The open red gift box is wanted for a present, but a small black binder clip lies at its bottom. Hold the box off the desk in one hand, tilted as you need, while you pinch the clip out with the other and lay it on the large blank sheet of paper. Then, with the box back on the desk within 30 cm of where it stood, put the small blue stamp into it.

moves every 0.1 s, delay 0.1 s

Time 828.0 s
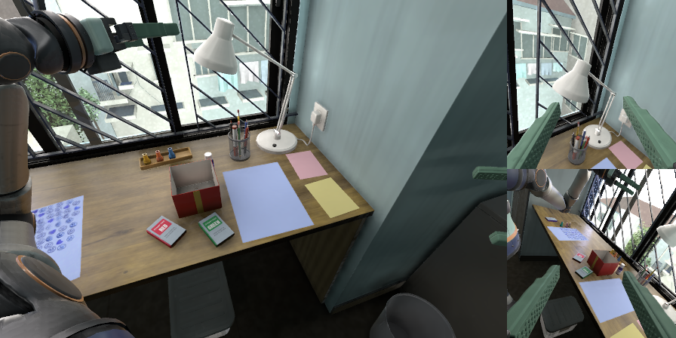C541 R571557298407522530523470593080e614580221 L454523368540512591589473464080e397578302

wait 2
L498497503501499499500
L496493506503498497500
L493488509504497495500
L490484513506496493500
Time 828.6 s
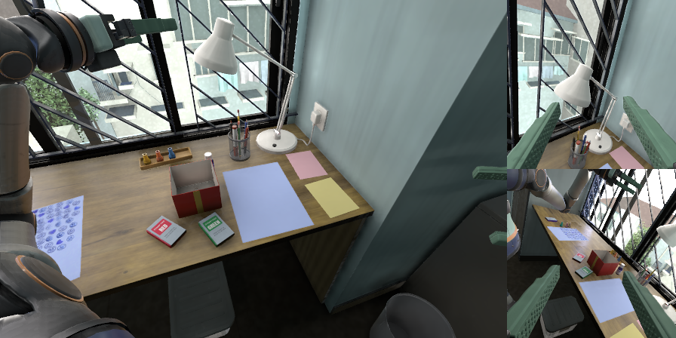C541 R571557298407522530523470593080e614580221 L452520370538507592589471465080e397579302

L487479516508495491500e499500499
L484476518510494490500e499500499
L480472518512493489500e501501500
L477470519514493489500e502503500
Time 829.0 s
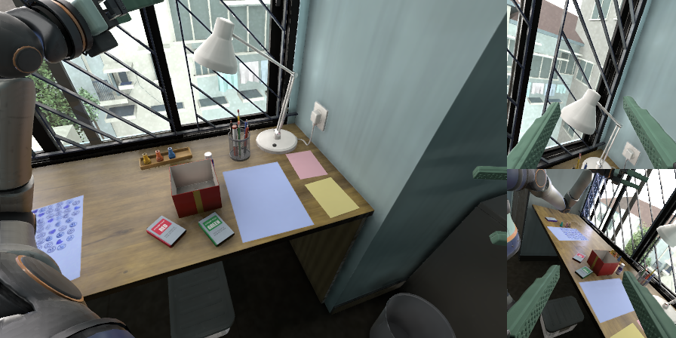C541 R571556298407522530523470593080e614580221 L446510378530488595587463468080e397579302

L475469518515493490500e501502500
L474469516517492491500e501502500
L474468513519493492500e501502500
L476470510520494495500e501503500
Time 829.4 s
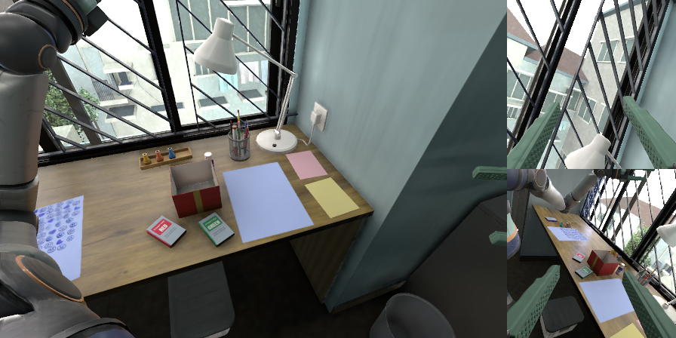C541 R571557298407522530523470593080e613580221 L435496385517462591585459467080e398579302

L479474508521495498500e502503500
L486477505521496502500e502503500
L495484502520498506500e503503501
L503490501519500510500e502503501
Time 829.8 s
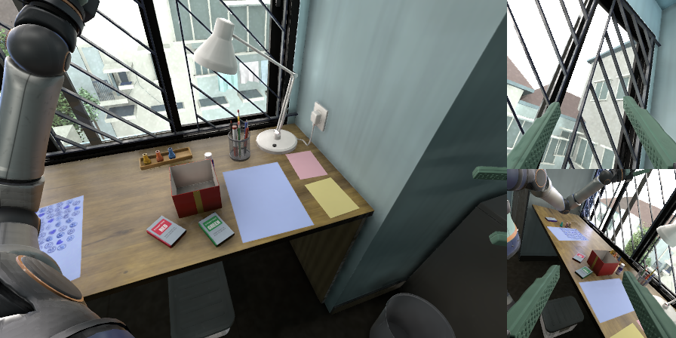C541 R571557298407522530523470593080e614580221 L428486387514436576588472461080e398580302

L512500503516502514500e502503501
L520510505513504518500
L528522507510506521500e502502500
L534534510506508524500e503503501
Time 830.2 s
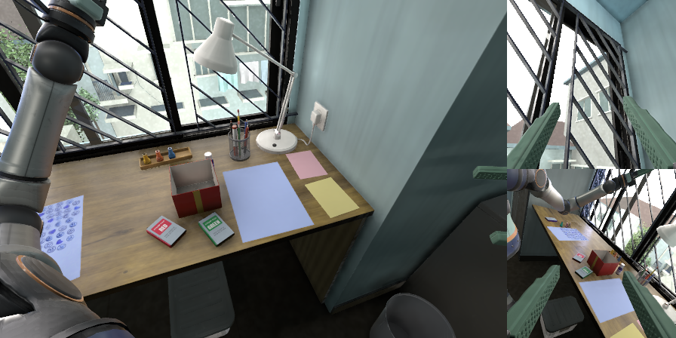C541 R572557298407522530523470593080e614580221 L436490389535429561588503453080e399581302

L537548514500509526500e502502501
L535560515496510528500e501501500
L533573515491511529500e501501500
L527582514486511529500e500501500
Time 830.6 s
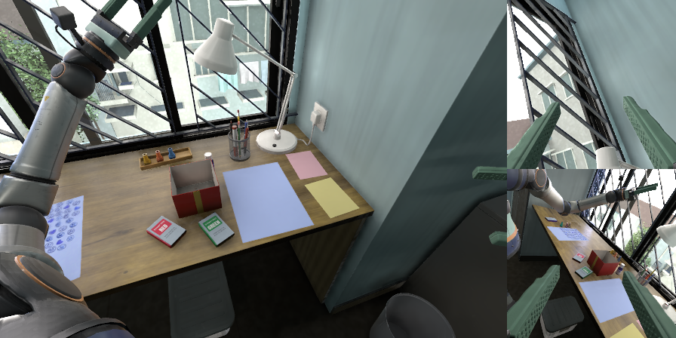C541 R571557298407522530523470593080e614580221 L451516396568453556573533440080e400582303

L520589512483510528500e500501500
L511592508481509527500e500500500
L503592503478508526500e500499500
L495588498477506524500e500500500
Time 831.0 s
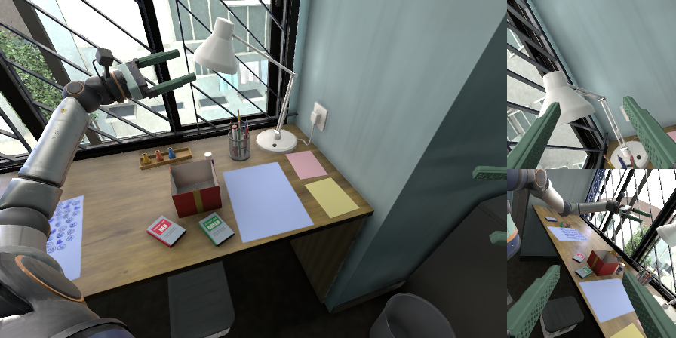C541 R572557298407522530523470593080e614580221 L456555400585500552549537421080e400583303

L489583493477505522500e500500500
L485576488477504520500e500500500
L482567485478502519500e500500501
L481557484480501516500e500500501
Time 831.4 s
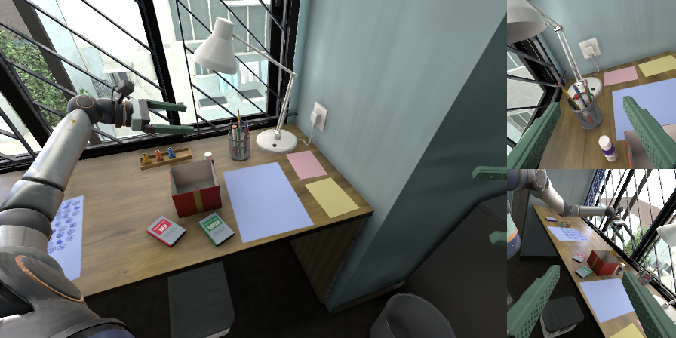C541 R572557298407522530523470593080e614580221 L450588395581542540535520408080e401584302

L481547484482501513500e501500501
L482539484484501512500e501499501
L486528487488500509500e500499501
L490520490491500506500e500499500
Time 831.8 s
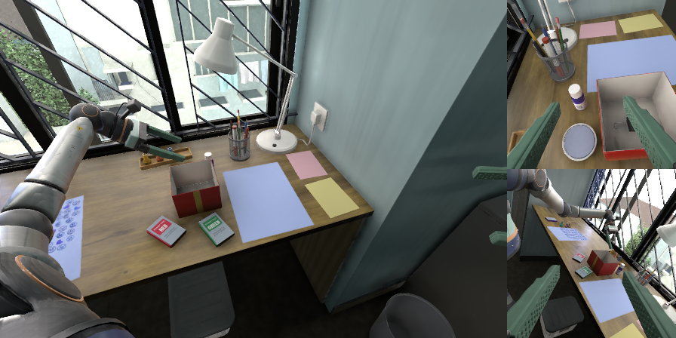C541 R571557298407522530523470593080e614580221 L443606389573563527532504405080e401584303

L493512494495500504500e500499501
L497505498498500502500
hold
L500500500
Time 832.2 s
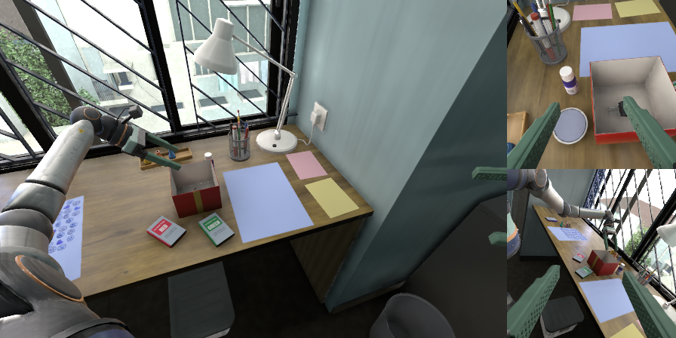C541 R571557298407522530523470593080e613580221 L441609387571567524532500405080e401584303

hold
L500500500500500500460
L503505501500500500460
L507513502500500500460
L511521503500501500460
L514526503500501500467
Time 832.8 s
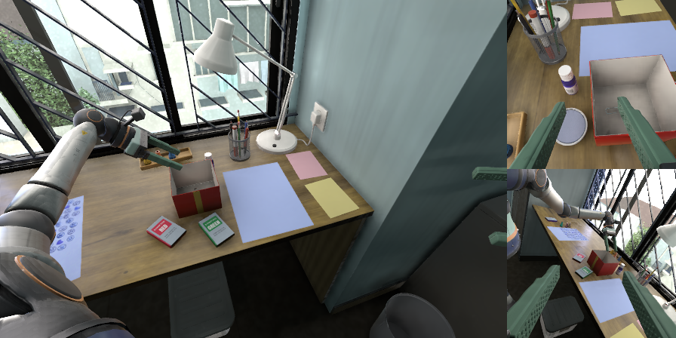C541 R571557298407522530523470593080e613580221 L443613387570567524532500405057e403586303

L513525503
L510520502
L506511502
hold
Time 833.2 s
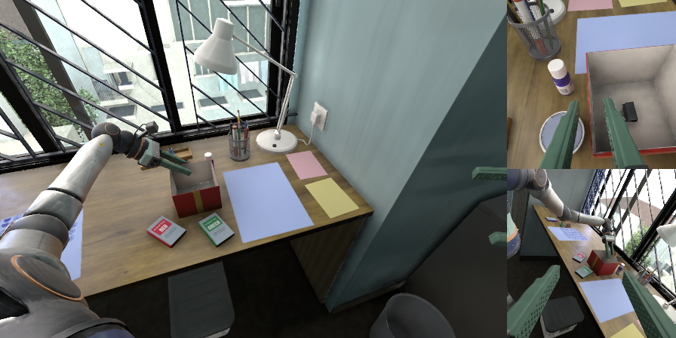C541 R571557298407522530523470593080e613580221 L448623389571567523531500405028e406589304

hold
L500500499500500500472
hold
L500500500
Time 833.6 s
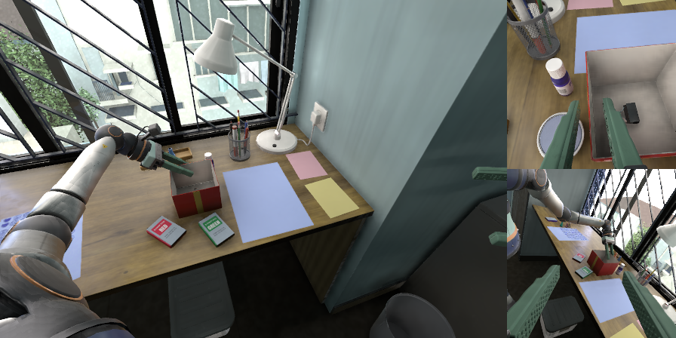C541 R572557298407522530523470593080e613580221 L448623389571567523531500405023e406589303

hold
hold
hold
hold
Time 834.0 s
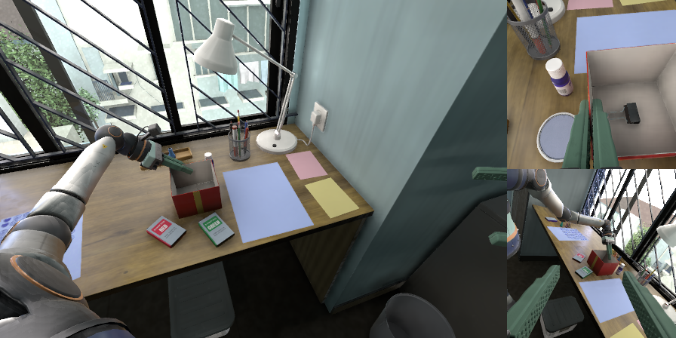C541 R571557298407522530523470593080e613580221 L448623389571567523531500405002e406589304

hold
L500492500500500500508
L500482500
L500472500
L500468500
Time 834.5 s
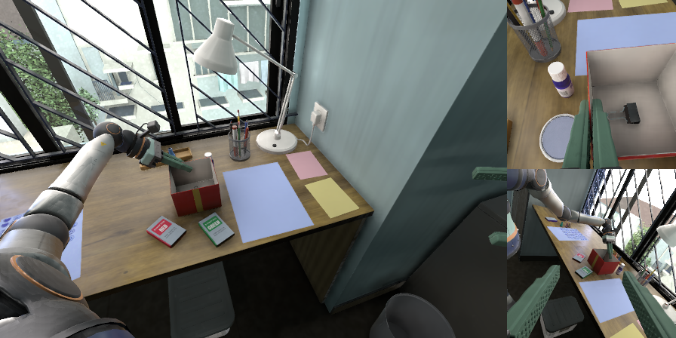C541 R571557298407522530523470593080e613580221 L448618389571567524531500405002e404587304

L500473500e498492505
L500480500e499495504
L500490500e500498502
hold
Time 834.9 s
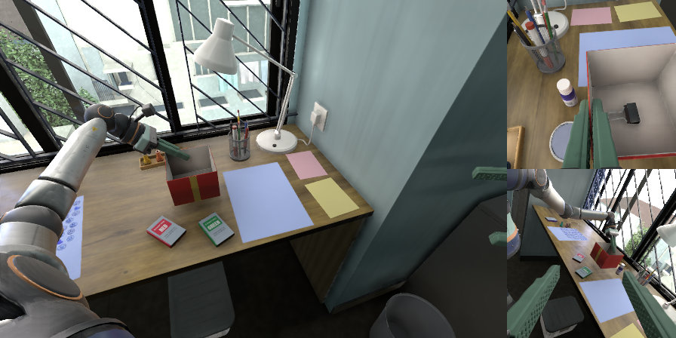C541 R571557298407522530523470593080e613580221 L448607389571567524531500405003e403584305

hold
hold
R495504504498502498468 L507500496500499500500
R488508510496504496500 L514500492500497500500
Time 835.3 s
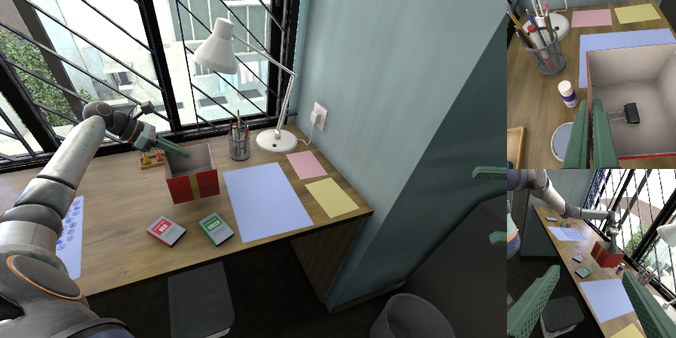C541 R571557299408523531524471593076e613580221 L449607388570567524532500405003e403584305

R481513516494506493500 L522499487501494500500
R475517520492508490500 L529498483502493500500
R472519522491509489500 L535498479502492500500
R471521524490510489500 L539499477502491499500e500518481
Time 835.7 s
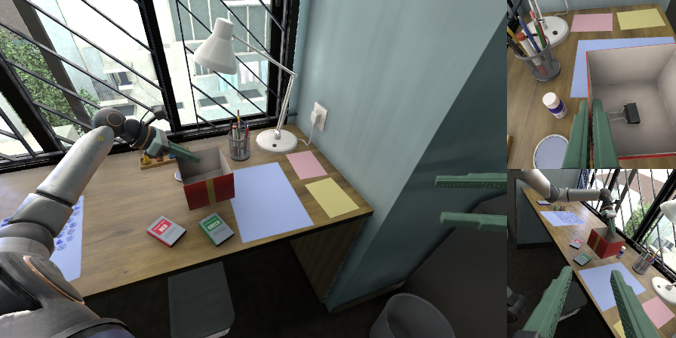C541 R561564307416539537530478593048e613578224 L461607381567567533542503409003e401590297

R471521524490510489500 L541499476503490499500e503518484
R471521524490510489500 L542498475503490499500e505515488
R472520523490510489500 L541498475502491500500e507513493
R471520523490510488500 L541499475502491500500e512513498
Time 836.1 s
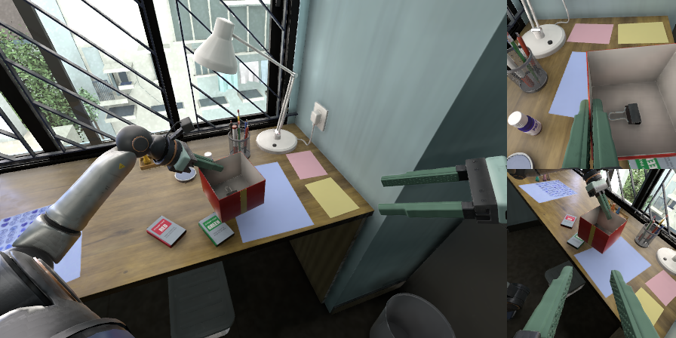C541 R548573318430558541541486590048e610573234 L479606371561565546555507417003e403597292

R471521523490510488500 L541498475502490499500e517515501
R471521523490511488500 L540498476502490499500e522517504
R472520523489511489500 L535499479502491500500e525516505
R471520523489510489500 L529499482502493500500e525515505
